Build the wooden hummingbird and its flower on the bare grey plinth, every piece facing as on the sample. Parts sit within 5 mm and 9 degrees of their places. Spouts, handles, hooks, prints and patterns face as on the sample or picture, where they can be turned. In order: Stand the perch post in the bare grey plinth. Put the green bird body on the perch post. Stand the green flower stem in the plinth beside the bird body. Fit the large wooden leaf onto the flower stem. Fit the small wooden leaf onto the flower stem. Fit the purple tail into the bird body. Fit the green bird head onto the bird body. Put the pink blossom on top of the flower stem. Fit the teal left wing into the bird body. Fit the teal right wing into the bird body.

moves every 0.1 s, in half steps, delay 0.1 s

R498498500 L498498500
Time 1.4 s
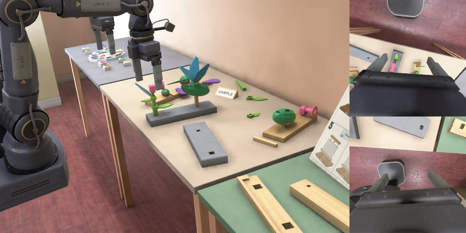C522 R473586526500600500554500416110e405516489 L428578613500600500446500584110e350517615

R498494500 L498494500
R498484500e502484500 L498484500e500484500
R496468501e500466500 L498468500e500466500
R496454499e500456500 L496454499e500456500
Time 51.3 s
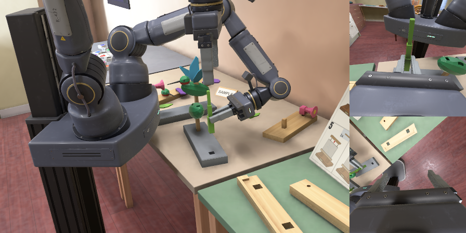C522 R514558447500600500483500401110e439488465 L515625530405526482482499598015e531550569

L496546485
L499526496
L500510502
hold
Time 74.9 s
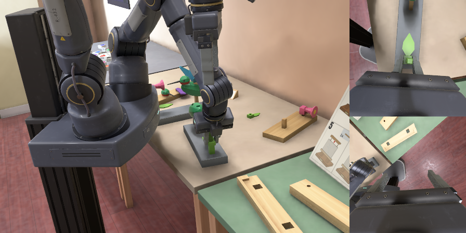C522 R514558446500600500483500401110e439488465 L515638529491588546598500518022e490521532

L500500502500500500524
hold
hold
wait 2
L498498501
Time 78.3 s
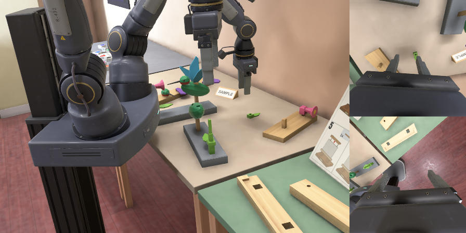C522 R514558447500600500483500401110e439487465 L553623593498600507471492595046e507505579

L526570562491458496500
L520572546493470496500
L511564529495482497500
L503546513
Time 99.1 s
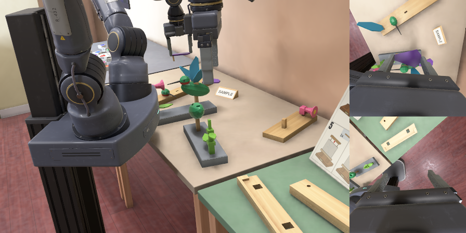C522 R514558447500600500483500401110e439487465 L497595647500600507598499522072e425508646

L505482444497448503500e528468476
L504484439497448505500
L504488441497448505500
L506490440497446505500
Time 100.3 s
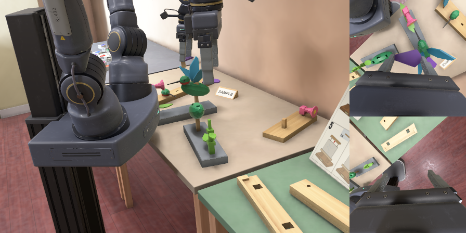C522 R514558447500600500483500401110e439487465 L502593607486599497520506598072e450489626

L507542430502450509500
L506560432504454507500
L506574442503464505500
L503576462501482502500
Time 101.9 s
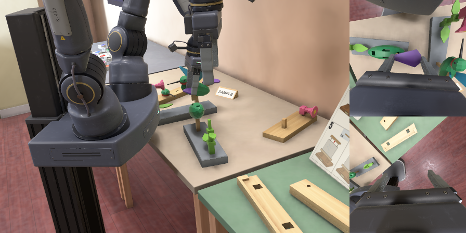C522 R514558447500600500483500401110e439487465 L504616588480598494481503598072e482488600

L498510501
L498510501
L498508501
L498508501
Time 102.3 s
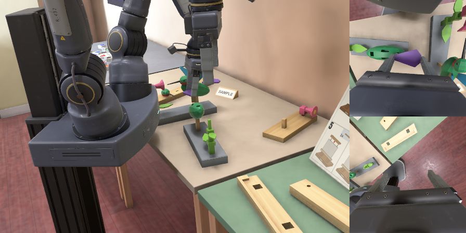C522 R514558447500600500483500401110e439487465 L503618588481598493482503598072e484489600

hold
L500502500
L500502498
L499504498
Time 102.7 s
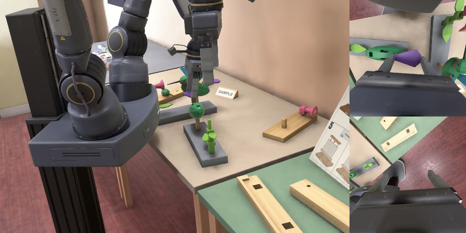C522 R514558447500600500483500401110e439487465 L504619588481598493482503598072e485490599

L499504498
L498506500
L500508500
L498508501
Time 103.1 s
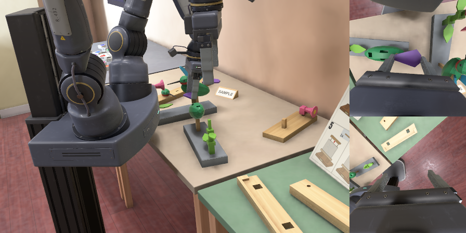C522 R514558447500600500483500401110e439487465 L504621588481598493482503598072e487490599

L498506501
L498504501500500500500
hold
hold
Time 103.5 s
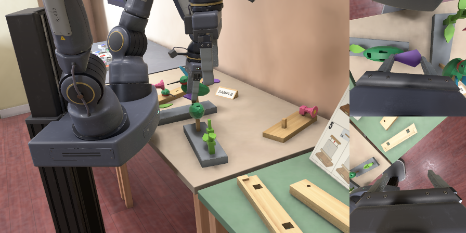C522 R514558447500600500483500401110e439487465 L504621588481598493482504598072e488491599

hold
L498500501500500500510
L498500501500500500509
hold
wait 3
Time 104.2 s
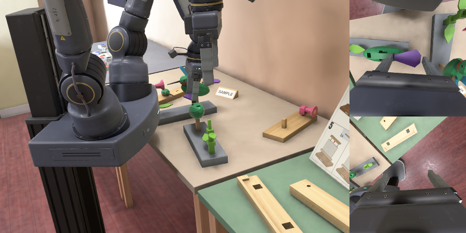C522 R514558447500600500483500401110e439487465 L503621588481598493482504598081e488491599

L500496500
L500490500
L500484500499500498500
L498480501
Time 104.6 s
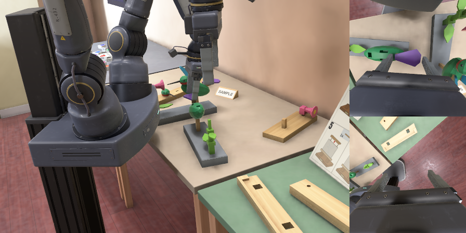C522 R514558447500600500483500401110e439487465 L504620588481598493482504598081e486490599

L498482501
hold
hold
hold
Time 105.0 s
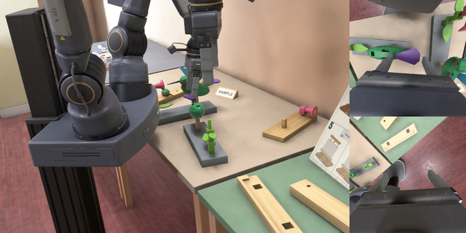C522 R514558447500600500483500401110e439487465 L504618588482598492482504598081e483489601

hold
hold
L498500501
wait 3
L499498498500500498460
L499496494501500496460
L498496489504500493460
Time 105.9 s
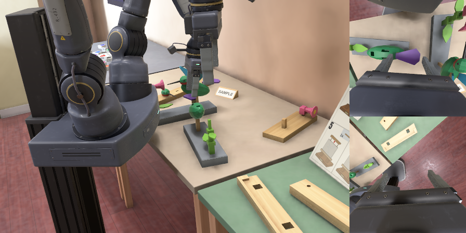C522 R514558447500600500483500401110e439487465 L504618588482598492482504598081e482489600

L499498485505500489500
L502500482506498485460
L503502480506498483460
L502504482506500483460
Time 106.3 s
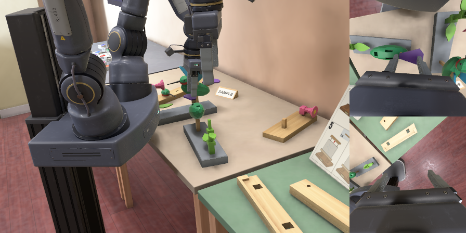C522 R514558447500600500483500401110e439487465 L504617584491600496481502598041e479487596

L501504486506500485460
L500506492
L499506496501500494500
L499504498
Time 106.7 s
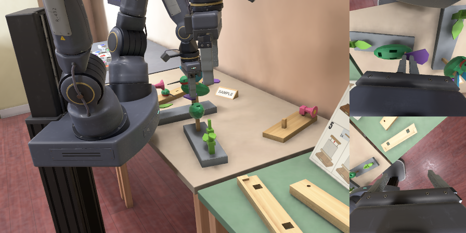C522 R514558447500600500483500401110e439487465 L505619582499600499481501598000e479487591

hold
hold
hold
L500502502
L500508502
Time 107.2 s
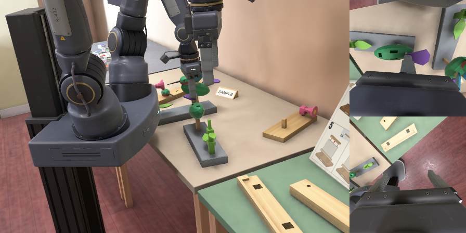C522 R514558447500600500483500401110e439487465 L505619581501600499481501598000e479487591

L498512501
L498514501
L498514501
L498512500
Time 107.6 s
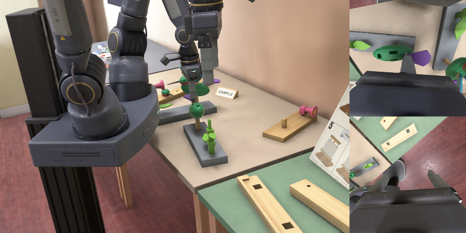C522 R514558447500600500483500401110e439487465 L505622581501600499481501598000e483488589

L498510500
L498508500
L498510501
L498510501
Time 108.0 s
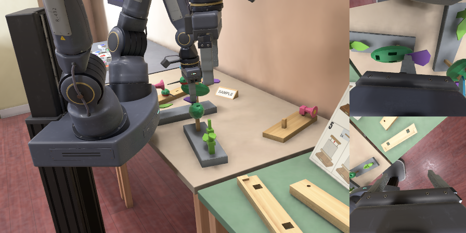C522 R514558447500600500483500401110e439487465 L505623581501600500481501598000e484489588

L500512500
L500512500
L500514500
hold
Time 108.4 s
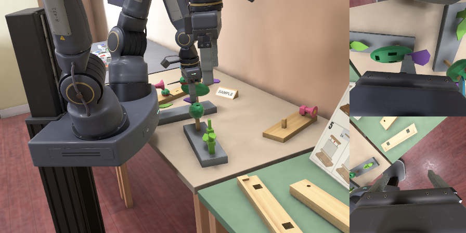C522 R514558447500600500483500401110e439487465 L505623582501600499481501598000e485489589

L498514500
L498514501
hold
hold
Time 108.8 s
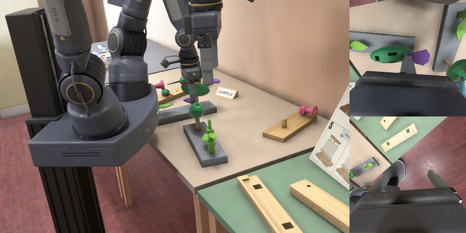C522 R514558447500600500483500401110e439487465 L505624582501600499481501598000e485489589

hold
L500514502
hold
hold
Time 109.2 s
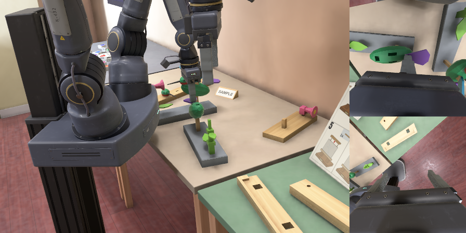C522 R514558447500600500483500401110e439487465 L505624583501600499481501598000e485489589

L498514500
L498514501
hold
hold
hold
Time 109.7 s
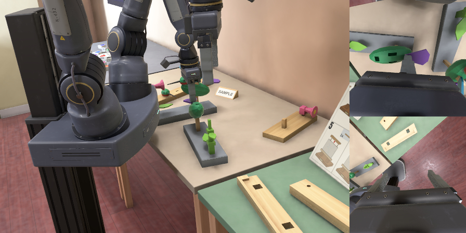C522 R514558447500600500483500401110e439487465 L504624583501600499481501598000e485490589

L500500500
L499498498
L499490498
L498478500
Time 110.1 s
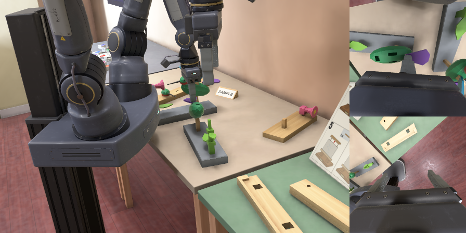C522 R514558447500600500483500401110e439488465 L505623583500600499482501598000e484489589

L498474500
L498480500
hold
hold
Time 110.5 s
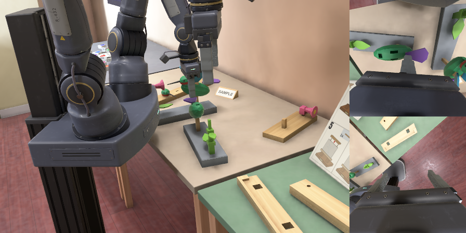C522 R514558447500600500483500401110e439487465 L505619582501600499481501598000e479487592

hold
hold
hold
L498488501500498500540
L498476501500498500540
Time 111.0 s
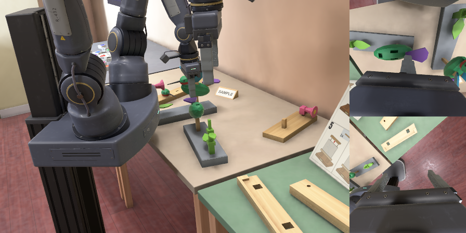C522 R514558447500600500483500401110e439487465 L505618583500600500481501598000e478487592

L497456503500500500540
L495442511500502500540
L488442540498508501533
L480454573497514503500
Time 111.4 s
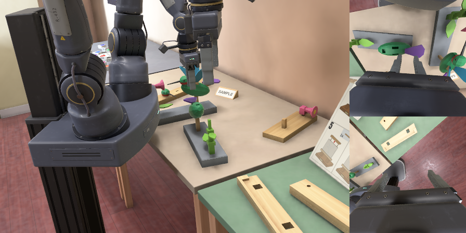C522 R514558446500600500483500401110e439487465 L504608586500600499483501599046e464484606

L475472597497520505500
L472486606497526505500
L470496606496528507500
L470502608496530507500e433548581
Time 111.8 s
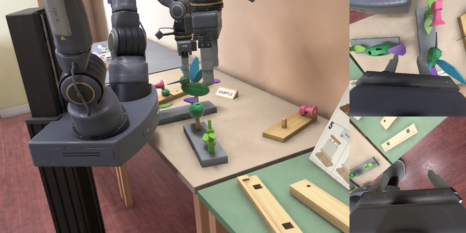C522 R514558447500600500483500401110e439487465 L499604607496600495500505600051e448493634

L470508606494532507500e440546562
L470512606492534506500e447546551
L468516606492536508500e457544543
L469518604492536508500e463544543
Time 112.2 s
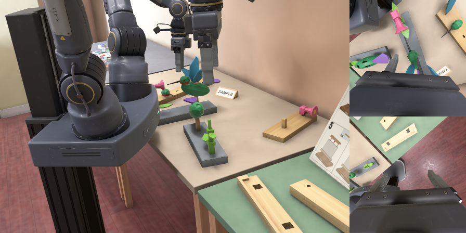C522 R514558447500600500483500401110e439487465 L492607631488599490526513596051e436504646

L469522602492536506500e469548542
L469526604490536506500
L469530602491534504500
L469534602491534504500
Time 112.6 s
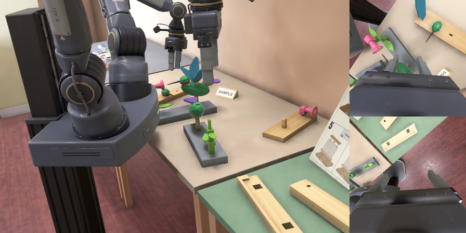C522 R514558447500600500483500401110e439487465 L487612650482597486546520586051e430515655

L468538597491532504500
L469546595489530503500
L469554587491528504500
L469564579491526502500
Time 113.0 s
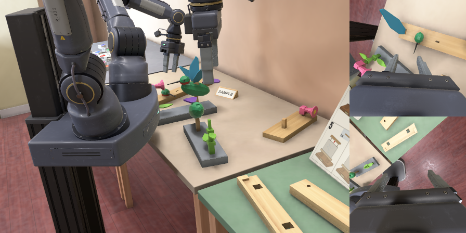C522 R514558447500600500483500401110e439487465 L481622669476596483562529573051e428528664

L473566559493520502500
L478564538496514501500
L485548519
L492530506
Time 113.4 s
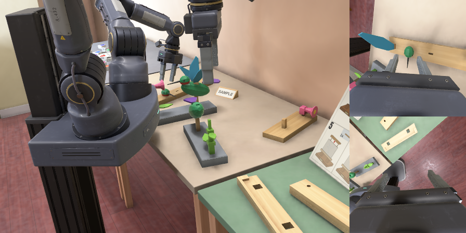C522 R514558447500600500483500401110e439487465 L476635678473594481569533564051e428539669

L496512501
L499504498500502500500
hold
hold
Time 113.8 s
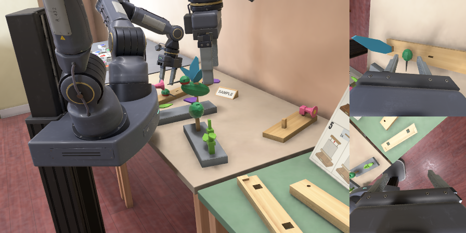C522 R514558447500600500483500401110e439487465 L476637678473594481570533563051e428541669

hold
hold
hold
L499496498
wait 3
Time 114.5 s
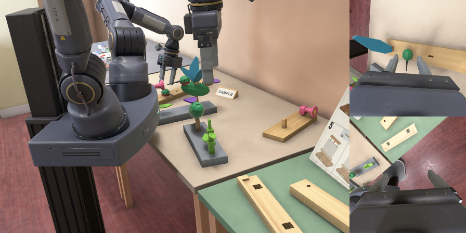C522 R514558447500600500483500401110e439487465 L476637678473594482570532564051e428540669

L497508497
L493518494
L490530491
L490534491
L489532493
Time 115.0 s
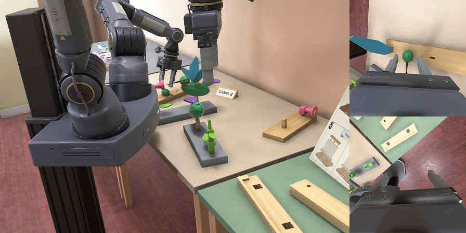C522 R514558447500600500483500401110e439487465 L474641677473594482570533564051e427544670

L493522494
L495512497
hold
hold
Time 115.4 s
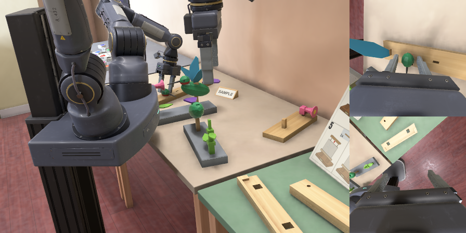C522 R514558447500600500483500401110e439487465 L473646676473594482570533564051e427546670

hold
hold
L500498498500500500460
L500498498500500500460
L499498498500500500460
L498498500
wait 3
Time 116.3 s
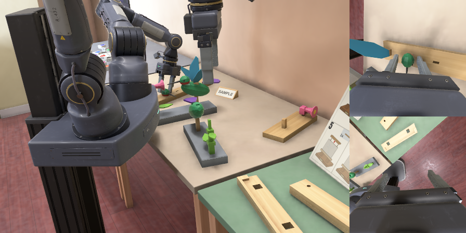C522 R514558447500600500483500401110e439487465 L473645676473594482570533564046e427546670

L499500498502500499460
L499500498502500499465
L498500500500500500500
L498496500496498499500
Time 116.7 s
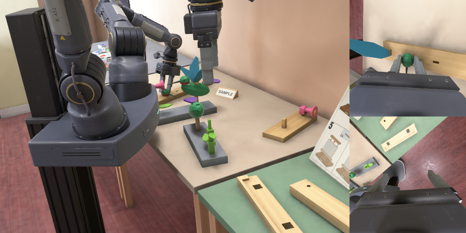C522 R514558447500600500483500401110e439487465 L473645676473595482570532564033e427545670

L498488500495500495500
L498474500495500495500
L498456500497500497500
L500438498
